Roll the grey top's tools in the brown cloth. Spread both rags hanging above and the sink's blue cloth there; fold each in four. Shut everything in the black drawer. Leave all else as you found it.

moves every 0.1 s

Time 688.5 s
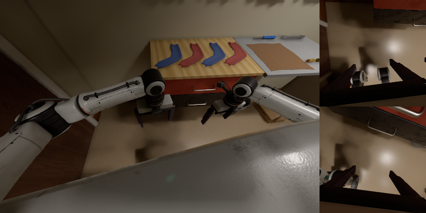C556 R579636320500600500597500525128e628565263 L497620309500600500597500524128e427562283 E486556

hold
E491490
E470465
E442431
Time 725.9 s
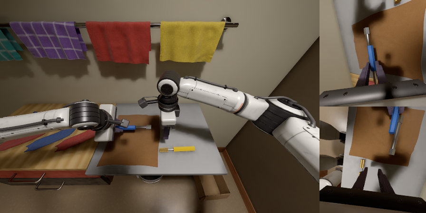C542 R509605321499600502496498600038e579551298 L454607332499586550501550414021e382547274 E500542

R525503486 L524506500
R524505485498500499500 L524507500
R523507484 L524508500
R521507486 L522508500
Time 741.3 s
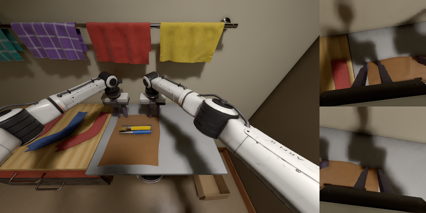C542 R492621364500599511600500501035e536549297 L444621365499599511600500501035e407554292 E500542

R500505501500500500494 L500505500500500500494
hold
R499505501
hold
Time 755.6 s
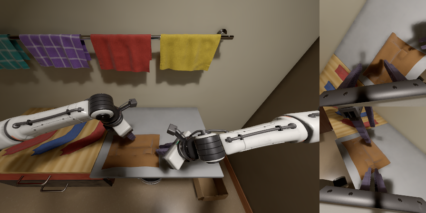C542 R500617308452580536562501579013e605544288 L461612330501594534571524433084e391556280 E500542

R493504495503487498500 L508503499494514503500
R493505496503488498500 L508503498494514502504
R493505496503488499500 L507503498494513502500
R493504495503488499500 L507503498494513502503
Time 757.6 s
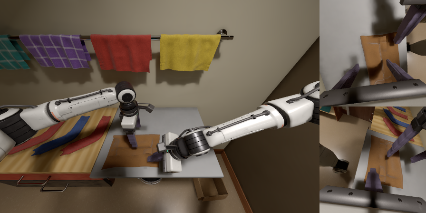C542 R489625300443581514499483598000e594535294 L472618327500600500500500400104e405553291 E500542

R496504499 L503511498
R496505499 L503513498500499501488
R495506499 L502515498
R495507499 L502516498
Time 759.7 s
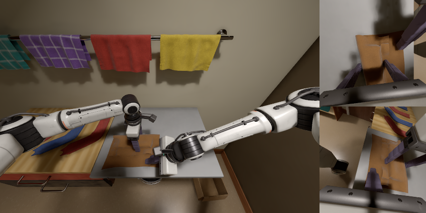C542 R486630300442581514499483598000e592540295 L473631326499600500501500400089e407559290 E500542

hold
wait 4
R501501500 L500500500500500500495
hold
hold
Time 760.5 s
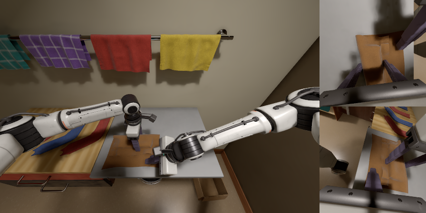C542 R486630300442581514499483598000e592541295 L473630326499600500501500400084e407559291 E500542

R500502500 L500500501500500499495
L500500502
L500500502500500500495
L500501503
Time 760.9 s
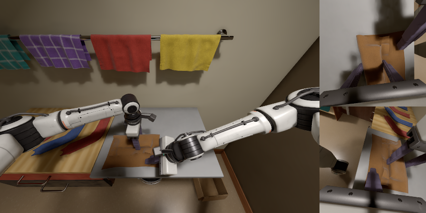C542 R486630300442581514499483598000e592541295 L473630326500600500501500400074e407559290 E500542

L500500503500500500495
L500500503
R500502500500499499500 L500500503501501500495
L500500504
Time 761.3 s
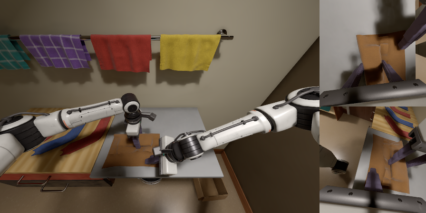C542 R486630300443581514499483598000e591540296 L473630327500600500501500400069e408559291 E500542

R500502500500500500500 L500501504500500500495
L500501503
L500500503
hold
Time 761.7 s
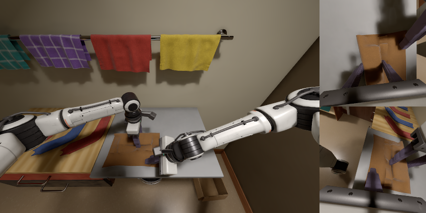C542 R486630300442581514499483598000e592540296 L473630329500600500501500400069e408559291 E500542

hold
L500501501
hold
hold
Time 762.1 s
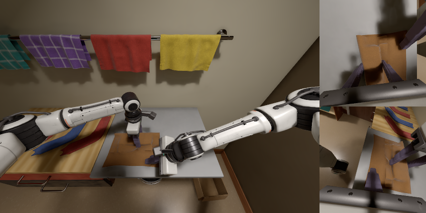C542 R486630300442581514499483598000e592540296 L473630329500600500501500400069e409559291 E500542

hold
hold
hold
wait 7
R503497499
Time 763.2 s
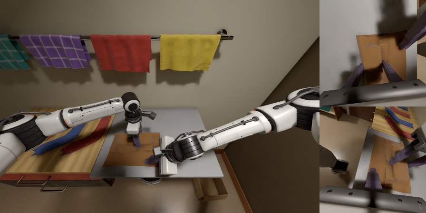C542 R486630300442581514499483598000e592540296 L473630329500600500501500400069e409559291 E500542

R507491499 L500501500501500500500
R511487500 L500499501504500500500
R515486501 L500498501507500500500
R520485502 L500497501509500500500
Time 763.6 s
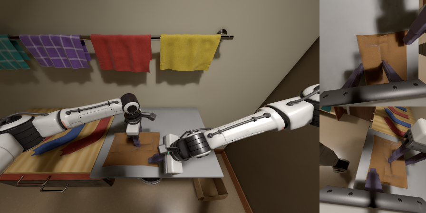C542 R491625299443581514499482598000e596535293 L473630329500600506501506400068e407559290 E500542

R522485502500500500510 L500496501511500500500
R522487505500500500507 L500496502512500500500
R521488508499500499512e516481488 L500497502512500500505
R520489509e517486487 L500496501512500500505
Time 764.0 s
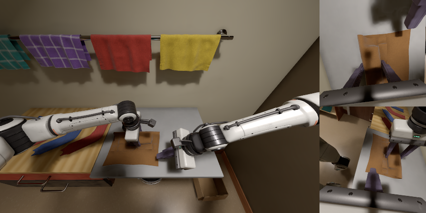C542 R501619302443581514499483598006e605527288 L473628330500597523501523403064e403559288 E500542

R520491510500500500512e515489487 L500495501512500500500
R518492511500500499500e515492488 L500495501512500501500
R515493513498500498507e511497491 L500496500512500501505
R512494513497500498500e509501493 L500497500511500500500
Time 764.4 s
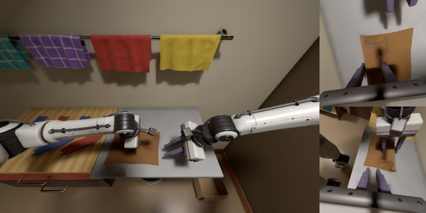C542 R509615306444582513499484599025e611524283 L473626330499591541500541409055e400560286 E500542

R506497508 L500498500506500500495
R501500502
R500500501 L500500501500500500495
hold
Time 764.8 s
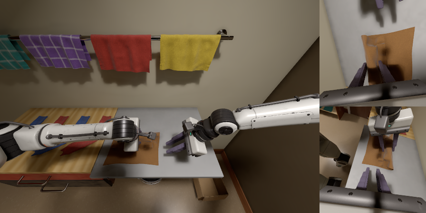C542 R511614309445583511499486599025e612524282 L473625330500589546501546411045e400560286 E500542

L499500500500500500495
hold
L500501500500500500495
L500500500
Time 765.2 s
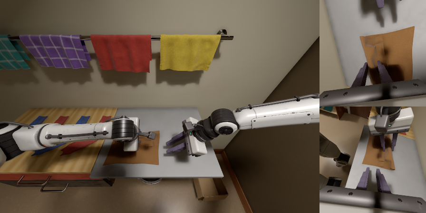C542 R511614309445583511499485599025e612524282 L473625330500589546501546411035e400560285 E500542

L500501499500500500495
hold
hold
hold
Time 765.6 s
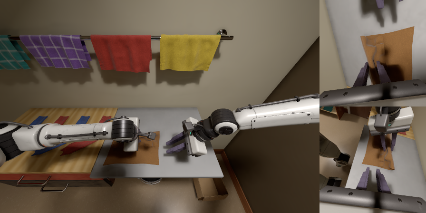C542 R511614309445583511499485599025e612524282 L473625330500588547501547412031e400560285 E500542

hold
hold
hold
hold
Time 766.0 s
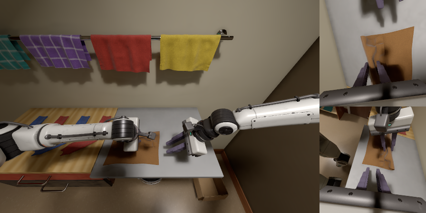C542 R511614309445583511499485599025e612524282 L473625330500588547501547412031e400560285 E500542

hold
hold
hold
R501500503499500499505 L499502500498500500518
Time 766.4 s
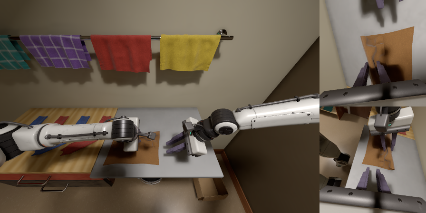C542 R511614309445583511499485599025e612524282 L473625330500588547501547412031e400560285 E500542

R502499507498500498515 L499502501497500500534
R503499510498501497500 L499502502496500500500
R503499511497501497521 L499502501494500500500
R502499512497501497500 L498501502491500500500
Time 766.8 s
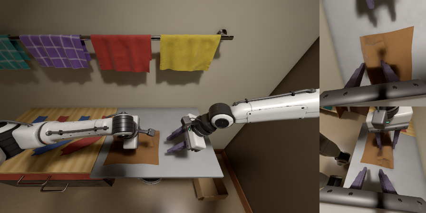C542 R512614312448585509499489599046e610523283 L473625330500591541501541409065e400559286 E500542

R501499513497500496506 L497502502489500500500
R500500514497500496500 L496502503488500500500
R500500514497501497506 L496502503487500500500
R500500513498500497500 L497502502487500500500
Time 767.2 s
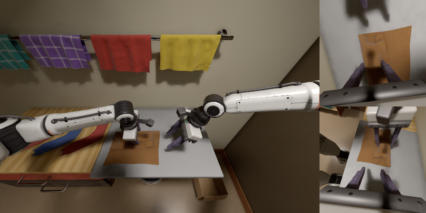C542 R512613318453588505499494600058e606524286 L471626332500597523501523403065e402558288 E500542

R500500513498500496506 L497503501488500500500
R499500513497500497500e487497508 L496504501488500500500
R500501513498500497504e488497507 L497505501488500500500
R501501511498501497500e492501505 L498507500489500500500
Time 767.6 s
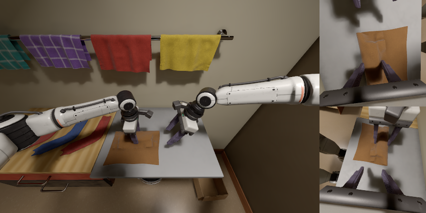C542 R512614324457590502499497600068e601523290 L470627332500600505501505400065e406557290 E500542

R500500509e494503504 L497509499490500500500
R500500508499500499500 L497510498491500500500
R499500506499500499500 L498511497493500500500
hold
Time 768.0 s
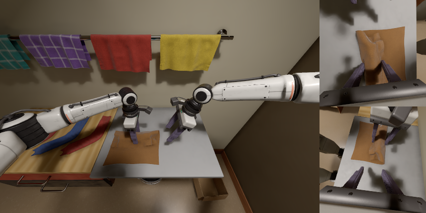C542 R512614327459591500499500600068e599524291 L469630332501600492501492400065e409558292 E500542

R500500501500500500503
hold
hold
hold
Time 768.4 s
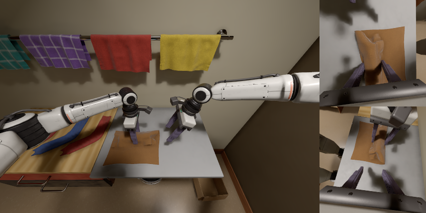C542 R512614328459591500499500600071e599524291 L469630332501600491501491400065e410558292 E500542

hold
hold
L500501500
hold
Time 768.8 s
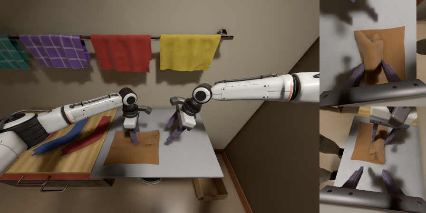C542 R512614328459591500499500600071e599524291 L469630332500600491501491400065e410558292 E500542

hold
hold
L500500500500500500494
hold
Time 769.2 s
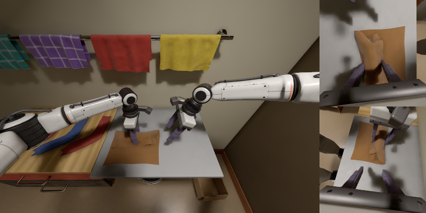C542 R512614328459591500499500600071e599524291 L469630332500600491501491400065e410558292 E500542

hold
hold
L500501500500500500496
hold
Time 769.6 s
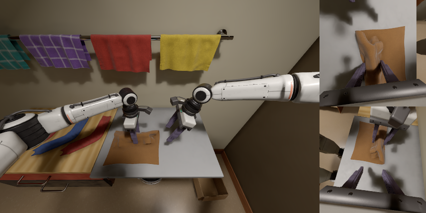C542 R512614328459591500499500600071e599524291 L469630332500600491501491400057e410558292 E500542

hold
L500500500500500500494
hold
L499502500500500500494
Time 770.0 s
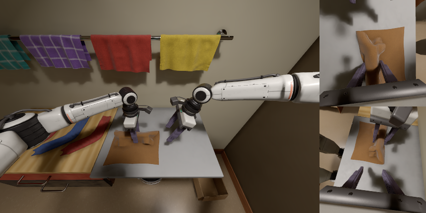C542 R512614328459591500499500600071e599524291 L469629332500600491501491400051e410558292 E500542

hold
L499505500500500500494
hold
L500504500501500500494
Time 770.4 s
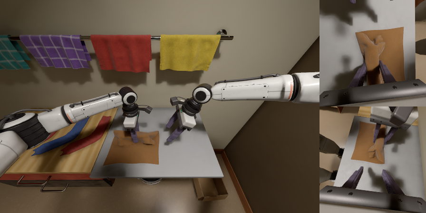C542 R512614328459591500499500600071e599524291 L469629332501600490501490400045e410558292 E500542

hold
hold
L500501500501500500494
hold
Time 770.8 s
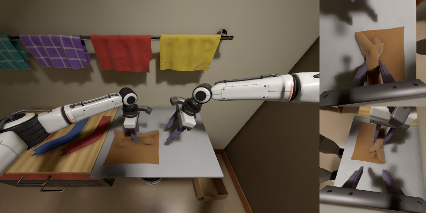C542 R512613328459591500499500600071e599524291 L469630332500600491501491400044e410558292 E500542

hold
L500501500500500500500
hold
hold
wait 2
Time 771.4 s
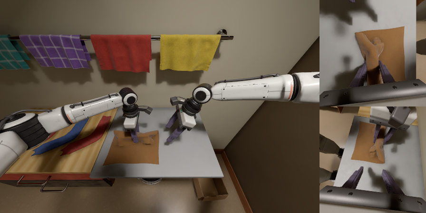C542 R512614328459591500499500600071e599524291 L469630332500600491501491400044e410558292 E500542

hold
hold
hold
hold
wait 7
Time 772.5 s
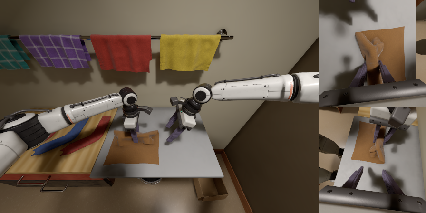C542 R512614328459591500499500600071e599524291 L469630332500600491501491400044e410558292 E500542

hold
L499501500502500500500
L499501500505500500500
L499501500507500500500
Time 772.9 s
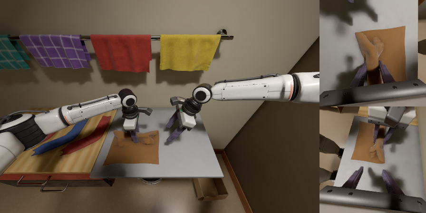C542 R512614328459591500499500600071e599524291 L469630332500600495501495400044e408558291 E500542

L499502500509500501500
L499501500510500501500
L499500500511500500500
L500499500512500500500
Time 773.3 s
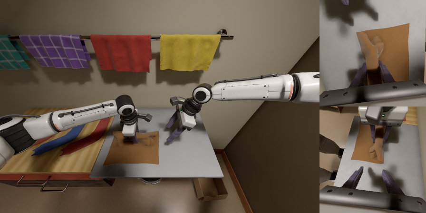C542 R512614328459591500499500600071e599524291 L469630332500599511501511401044e403558288 E500542

L500498500512500500500
L500498500511500500500
L500497500511500500500
L500497499511500500504e493500495
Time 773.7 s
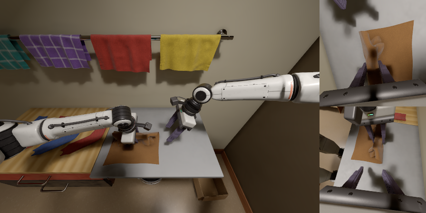C542 R512614328459591500499500600071e599524291 L469629332500595532501532405043e399559285 E500542

L500497499511500500500
L500496500511500500500
L500496500512500500504
L500497499512500501504
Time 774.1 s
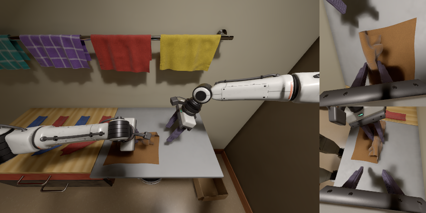C542 R512614328459591500499500600071e599524291 L469627331499587549501549413034e396561283 E500542

L499498499511500501504
L500497499512500500504
L500497499512500500504
L500497500512500500504
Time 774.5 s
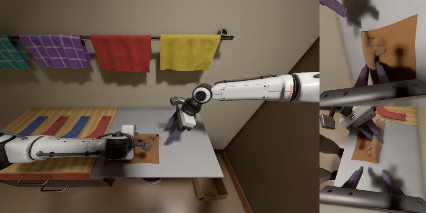C542 R512614328459591500499500600071e599524291 L469626331499577564500564423024e395564281 E500542

L500498500512500500504
L500497499512500500504
L500497499512500500500e502507497
L500497499512500500500
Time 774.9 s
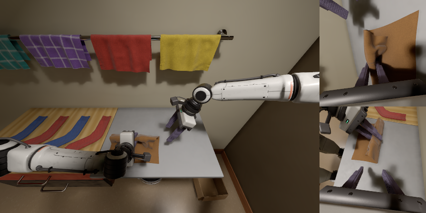C542 R512614328459591500499500600071e599524291 L469625331499564577501577436024e395568278 E500542

L501497499512500501500
L500498499512500501500
L500497499512500500500
L500497499512500500500
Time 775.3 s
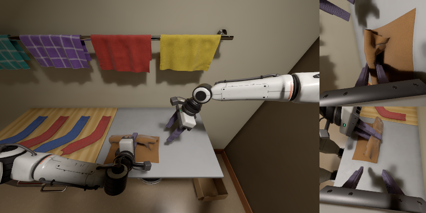C542 R512614328459591500499500600071e599524291 L469624330499550586500586450024e397572277 E500542

L501498498512500500500
L500499499509500500500
L500499500506500500500
hold
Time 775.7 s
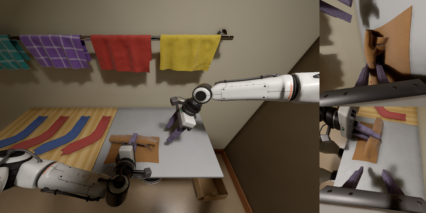C542 R512614328459591500499500600071e599524291 L469624330499539592500592461024e398576275 E500542

L500499500
hold
hold
hold
